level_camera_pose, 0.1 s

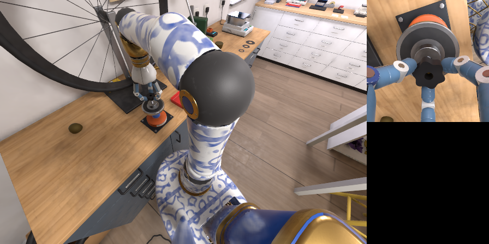R -144 377 397, -1 100 0, 7 0 -100, 33, tips 0 -24 146, 22 14 146, -20 12 146. Base. Camera 554, 0 83 56, 100 0 0
R464594349499600500507500400033t500500500i500500500m500500500 B500500500

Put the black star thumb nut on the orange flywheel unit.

R464594349499600500507500400018t500513495i484489493m516492493
